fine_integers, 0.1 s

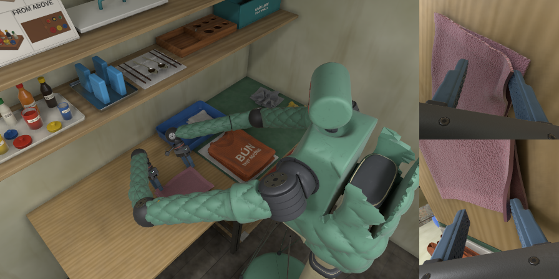R 739 -6 48, -66 7 -74, 74 -7 -67, 50. L 762 228 46, -67 6 -74, 74 -7 -67, 50. Base. Camera -99 831 1440, 45 -55 -71, -77 -64 0
73929,-572,4795,-18675,-16937,6454,5029,76158,22826,4621,-18704,-16981,6609,5000,0,0,0

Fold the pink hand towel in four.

75059,-717,5107,-18698,-16933,6478,5029,77227,22753,4909,-18684,-16974,6598,5000,-4,15,2
